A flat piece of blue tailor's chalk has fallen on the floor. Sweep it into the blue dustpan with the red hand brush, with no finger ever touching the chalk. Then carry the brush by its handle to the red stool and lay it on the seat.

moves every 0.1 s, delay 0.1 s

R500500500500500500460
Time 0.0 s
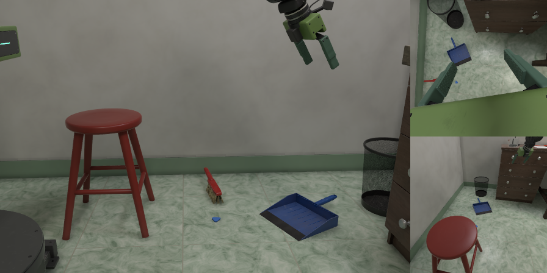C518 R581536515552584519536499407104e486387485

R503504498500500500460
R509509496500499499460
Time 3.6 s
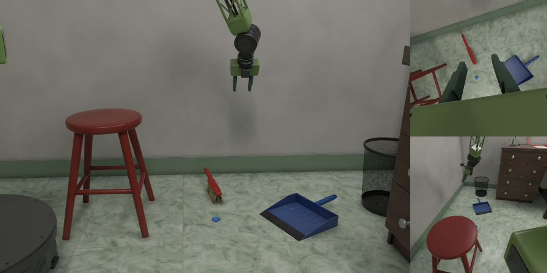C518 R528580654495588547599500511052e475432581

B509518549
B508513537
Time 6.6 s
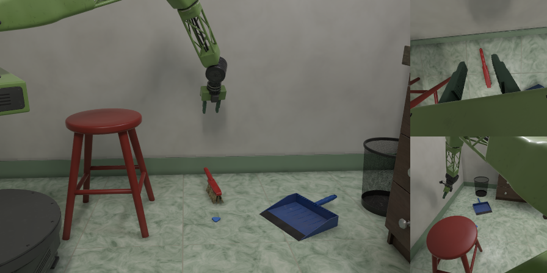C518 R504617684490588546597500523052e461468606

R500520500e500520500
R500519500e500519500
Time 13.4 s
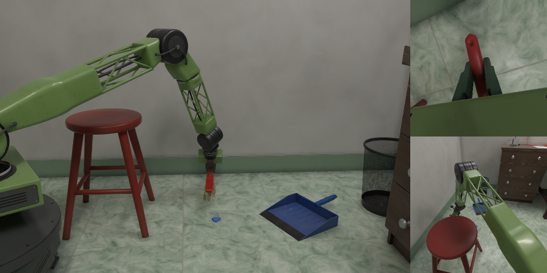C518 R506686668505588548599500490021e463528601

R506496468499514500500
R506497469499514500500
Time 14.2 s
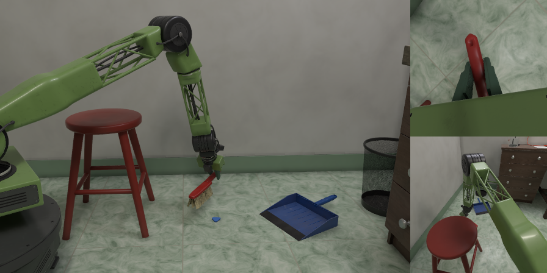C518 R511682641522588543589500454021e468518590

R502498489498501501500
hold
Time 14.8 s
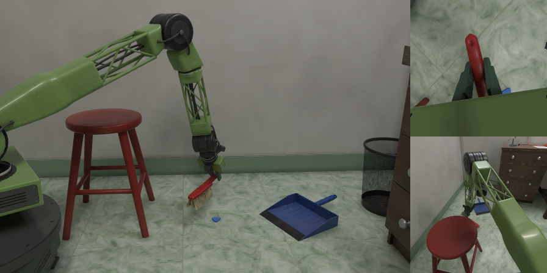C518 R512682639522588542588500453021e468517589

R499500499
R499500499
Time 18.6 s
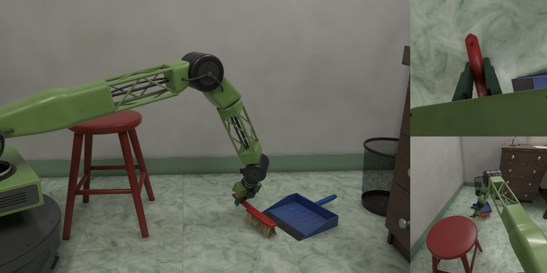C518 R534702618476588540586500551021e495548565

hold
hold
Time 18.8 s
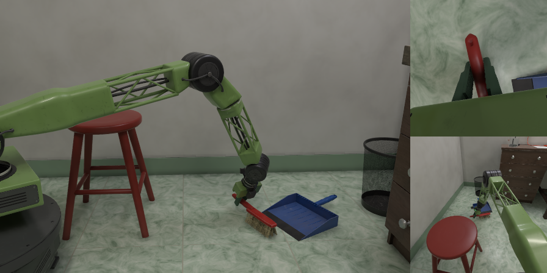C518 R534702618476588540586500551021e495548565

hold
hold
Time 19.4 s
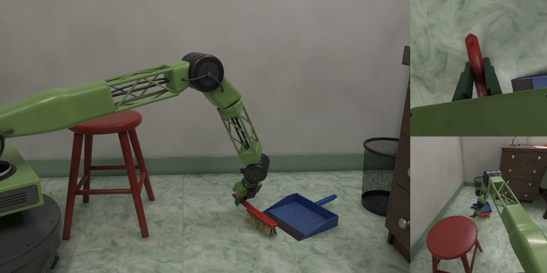C518 R535702618476588540586500551021e495548565

hold
hold
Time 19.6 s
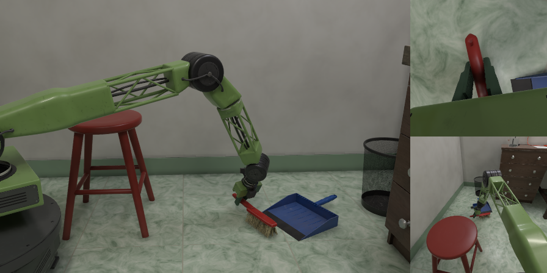C518 R535702618476588540586500551021e495548565

R507500503500500499500
R514500508
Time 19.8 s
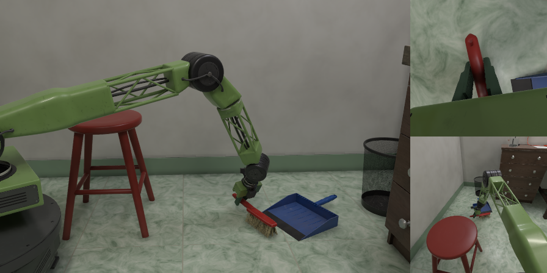C518 R536702619476588541586500551021e495549565

R518500510
R518499510
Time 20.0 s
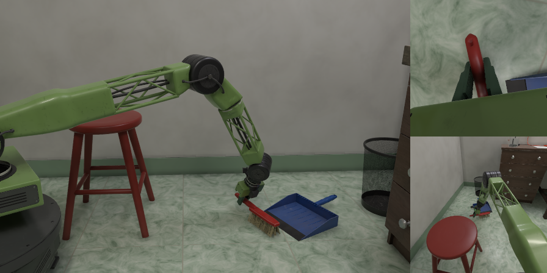C518 R540702621476588540586500551021e495551565

R514499507
R509498505
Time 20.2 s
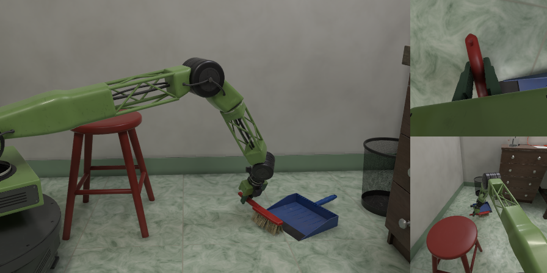C518 R543701623476588541586500551021e495554565

R504497502
R502494501
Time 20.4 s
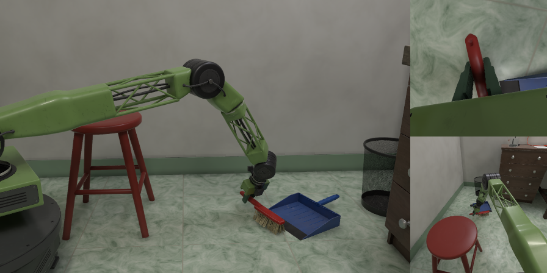C518 R544701623476588541586500551021e496554566

R503492501
R503492501499499499500
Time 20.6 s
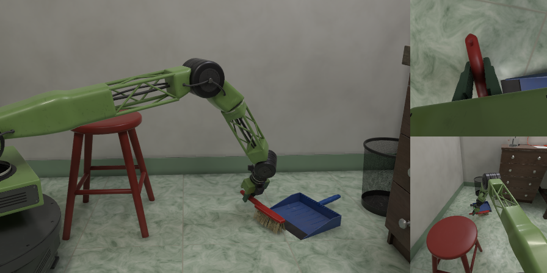C518 R544700623476588541586499551021e495553565

R504492502
R506491503
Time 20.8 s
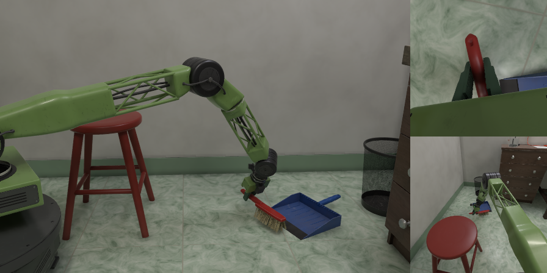C518 R545698624476588541586499551021e495552566

R507492504
R509493505
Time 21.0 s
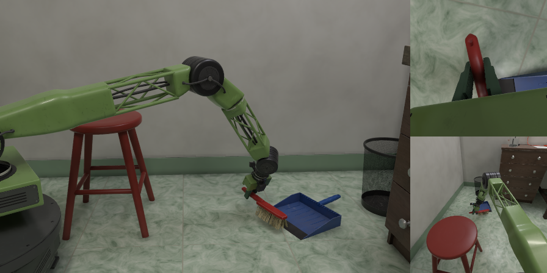C518 R546696625477588540586499551021e495552566

R511494507
R513495508
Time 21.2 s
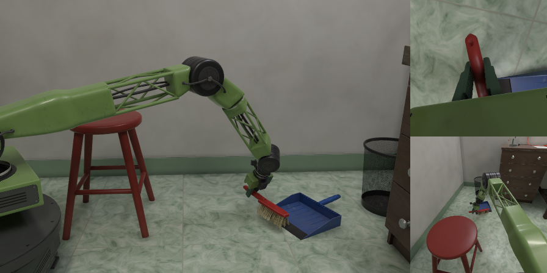C518 R549695626476589540586500551021e495552566

R515497508
R515498508
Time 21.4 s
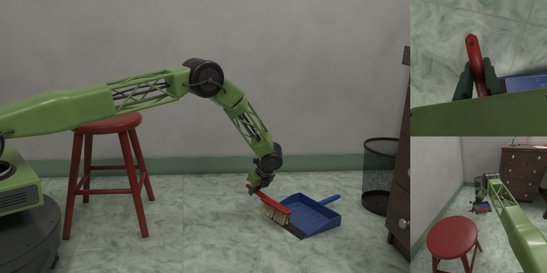C518 R552694628477589540586499551021e495554566

R514498508
R511496507
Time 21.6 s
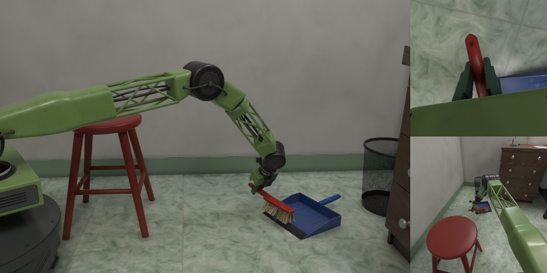C518 R555693630477589539586500552021e495557567

R496495499
R481495488
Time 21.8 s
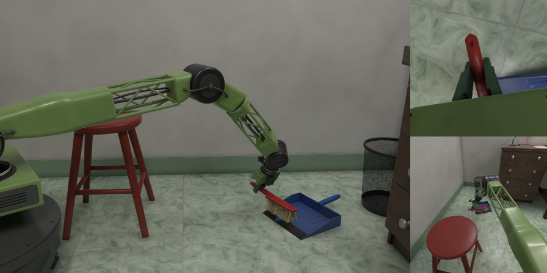C518 R553693629476588541586499552021e496557567

R472497482
R469502481
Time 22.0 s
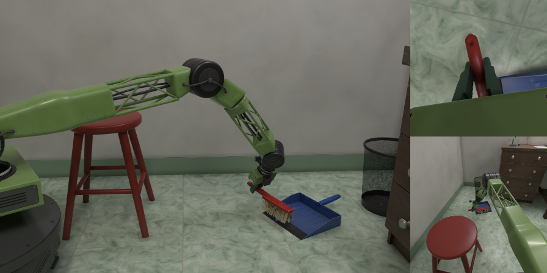C518 R549692626477588541586499551021e495550566

R473503484
R481501489
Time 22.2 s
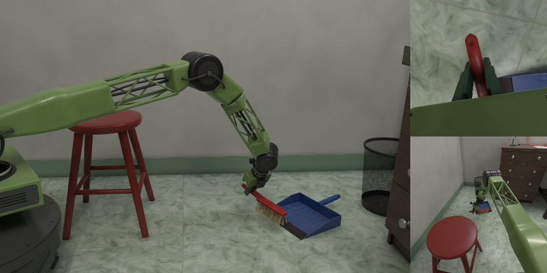C518 R543693623477588541586499551021e494546565

R491501494
R498499498
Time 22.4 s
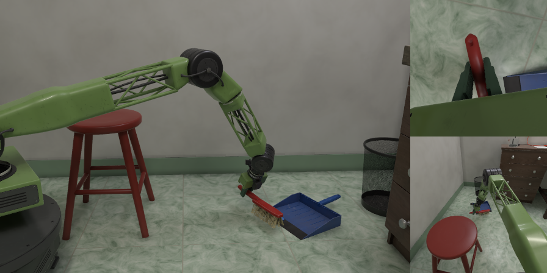C518 R540693621477588541586499552021e494544565

hold
hold
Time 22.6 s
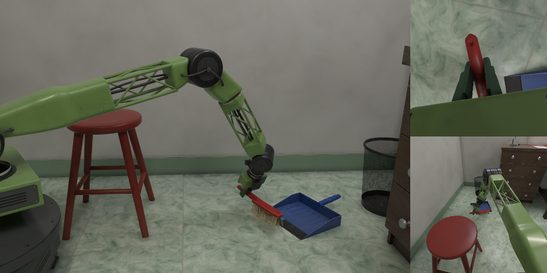C518 R540693621476588541586499552021e494544565

R502508501499501500500
R503516501499502500500
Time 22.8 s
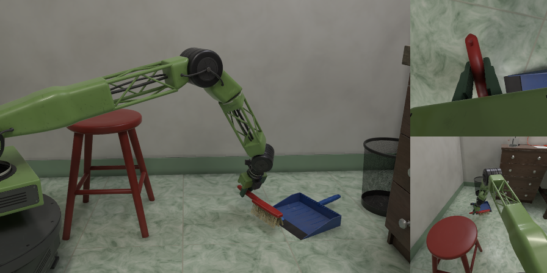C518 R541694621476588541586499551021e494546565

R503520501
R504516502
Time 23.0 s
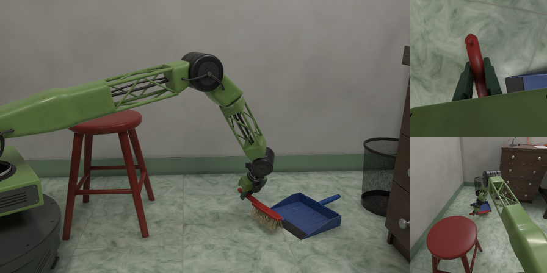C518 R542700622477588541586500550021e495550565

R508511504
R513503507
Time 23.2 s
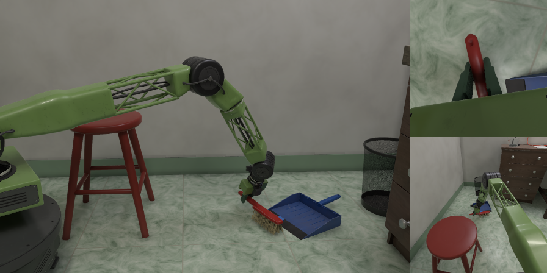C518 R544702623477588541587500550021e495553566

R517500509
R519500510
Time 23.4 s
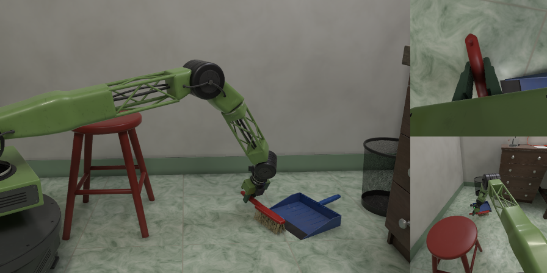C518 R546702625476588541586500550021e496556566

R521498511
R522497512
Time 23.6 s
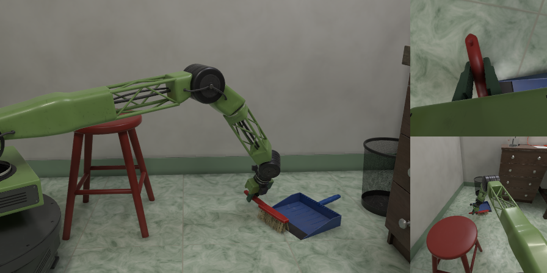C518 R551701627477588541586500550021e496560566

R522497512
R523496513
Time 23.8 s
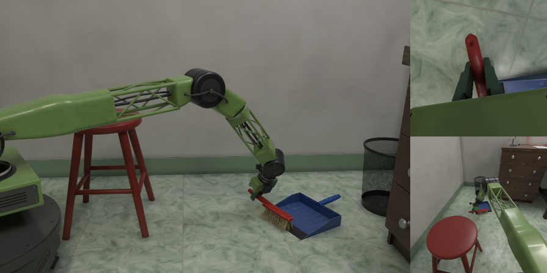C518 R555701630476588541586500550021e496564567

R523497513
R522500513
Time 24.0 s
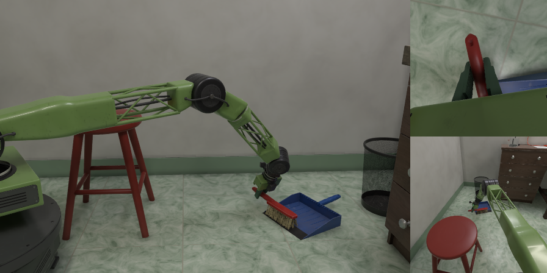C518 R562700633477588540586500550021e497569567

R523501513
R522502512
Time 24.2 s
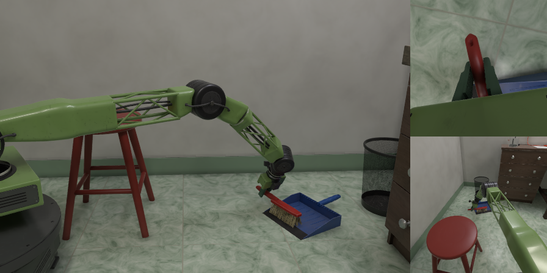C518 R565700636477589540587500550021e497576568

R520499512
R518494510
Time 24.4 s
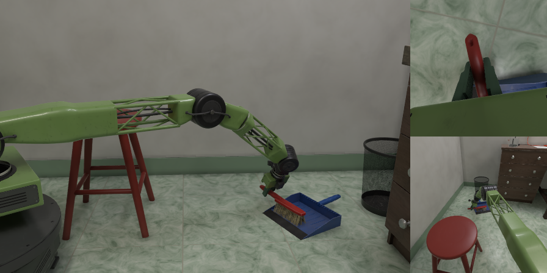C518 R571700639476588540586500550021e497584568

R510488505
R502485501
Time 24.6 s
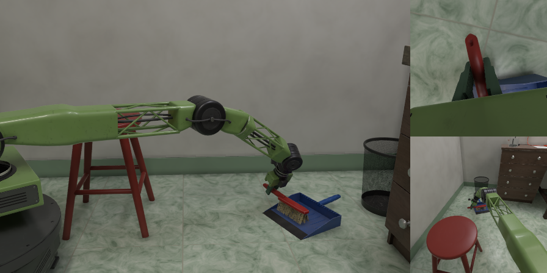C518 R572698640476588541586500550021e497586568

R500488500
hold
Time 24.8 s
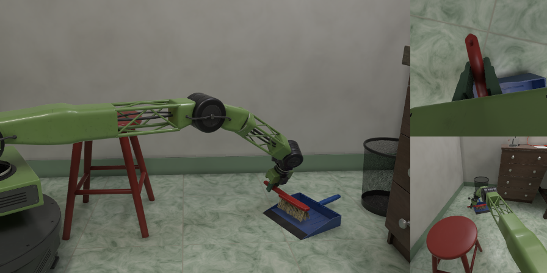C518 R572696640477588541587500550021e497583568

hold
hold
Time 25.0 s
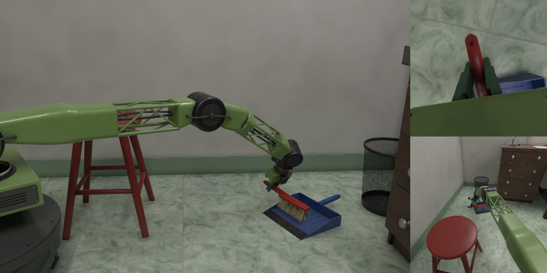C518 R572696640477588541587500550021e497583568

hold
hold
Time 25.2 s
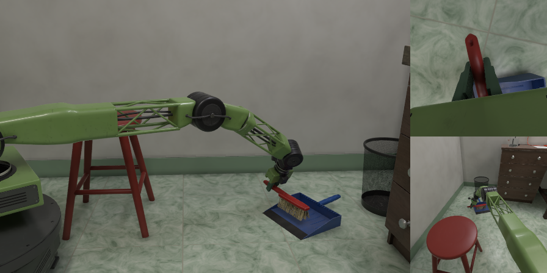C518 R572696640477588541587500550021e497583568

R500491499
R499480499
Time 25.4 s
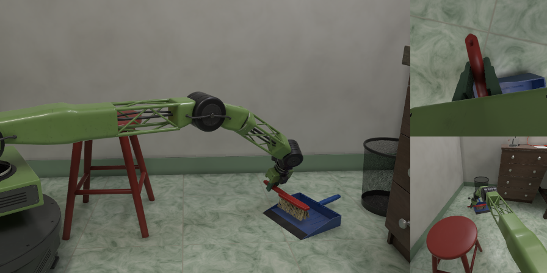C518 R572693640477588541587500550021e497582568

R495467500
R490462500499501500500
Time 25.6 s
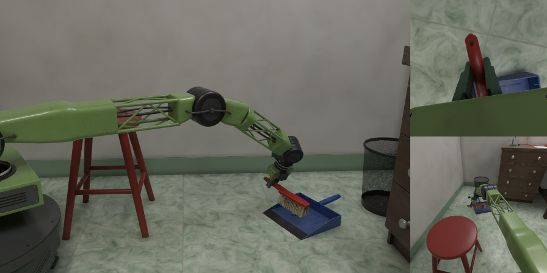C518 R571688640477588541587500550021e497574568

R485455500499502500500
R479454500499504500500
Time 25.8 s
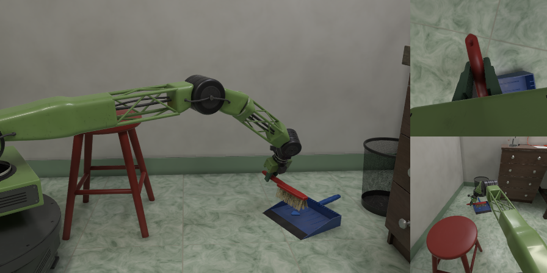C518 R568679640477588542588500548021e495561568

R475454501499507500500
R472456501498509500500
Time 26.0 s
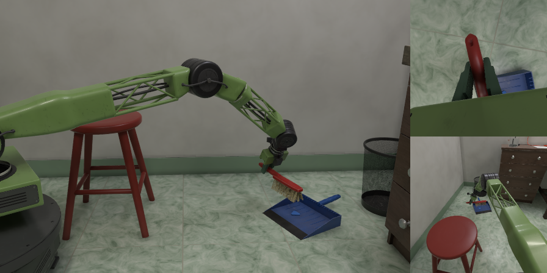C518 R563669640480588543590499543021e492546568

R469458501498510500500
R467458501499512499500
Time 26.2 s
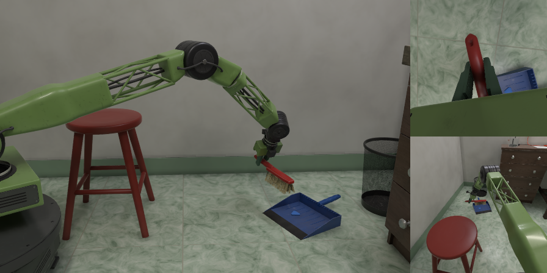C518 R556660640483588544593500536021e488531569

R466459501499513499500
R465459501499513500500
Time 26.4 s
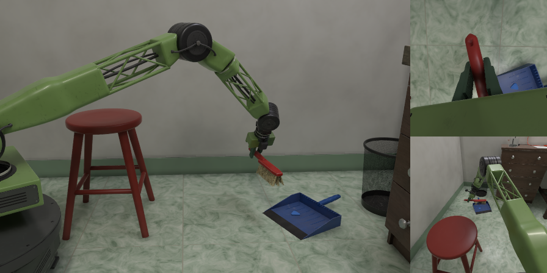C518 R549651640489588546597499526021e482517569

R465459501499513501500
R466459500499514500500
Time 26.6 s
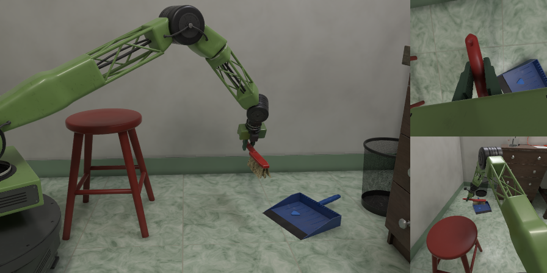C518 R541642641493588547599499516021e475505569

R466459501498513500500
R466459501498513500500
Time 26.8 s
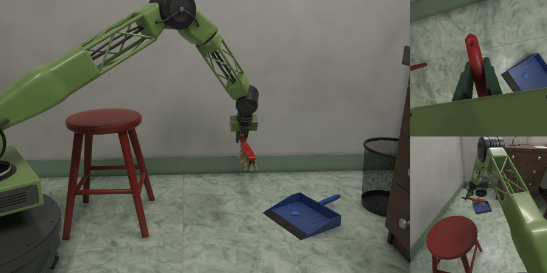C518 R532631641499588547600499503021e468493568

R466459501499513500500
R465459501499513500500
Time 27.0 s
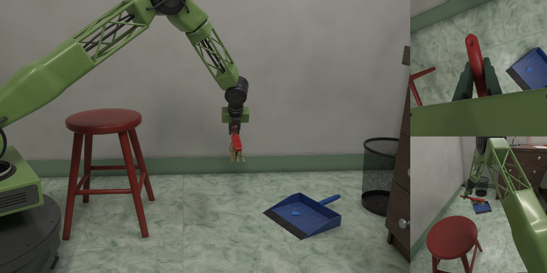C518 R524622641504588547600499492021e460482568

R465459500499513501500
R465459500499513501500
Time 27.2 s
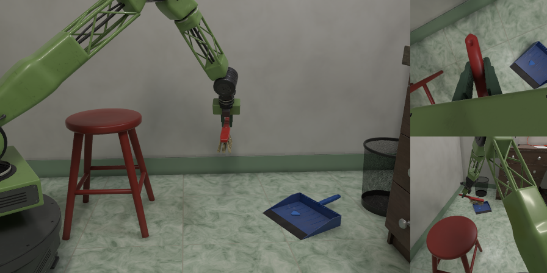C518 R518616641508588547599499485021e452473567

R466460500499513500500
R465460501499513500500
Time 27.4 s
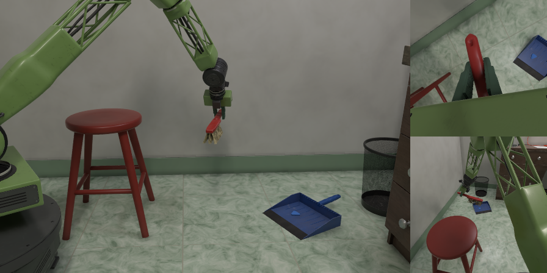C518 R511607641513588546597499474021e443464566

R465460500499512501500
R465459500499510501500
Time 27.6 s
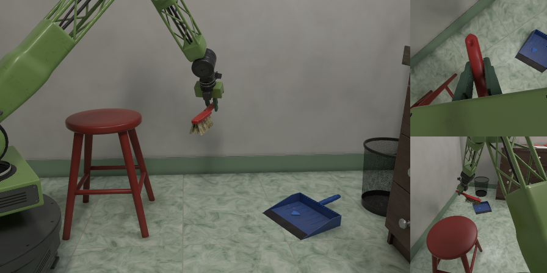C518 R503598641517588544594499465021e434456564

R468463500499507500500
R471467500499505500500
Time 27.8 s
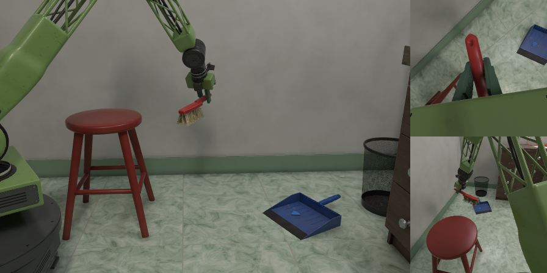C518 R496589641520588543591499459021e425449562

R477475500
R483482500
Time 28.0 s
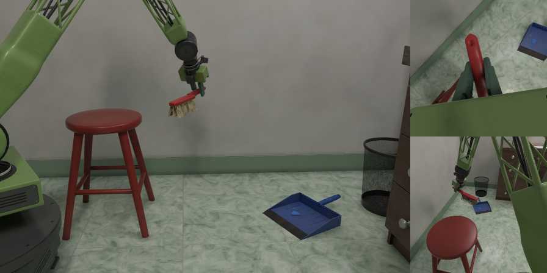C518 R490583641521588543590499457021e419444560

R492492499
R497496499
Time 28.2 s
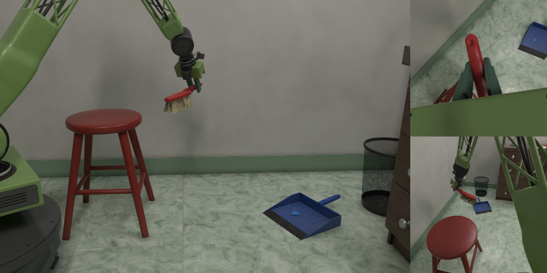C518 R489581641521588543591499458021e417443559

hold
R500500500499500501500
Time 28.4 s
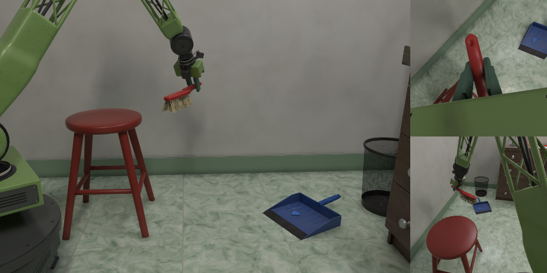C518 R489581641521588543591499458021e417442559

hold
hold
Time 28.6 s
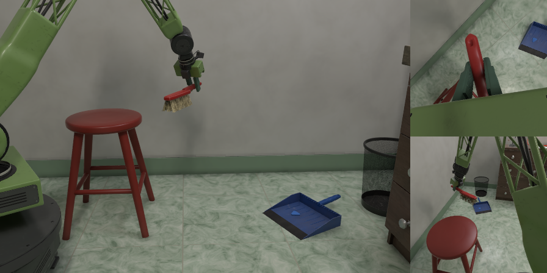C518 R489581641520588542590500457021e417443559

hold
B497496506
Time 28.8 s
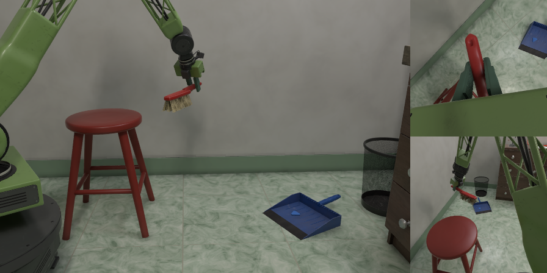C518 R489581641520588542591500458021e417443559

B491488518
B484477532
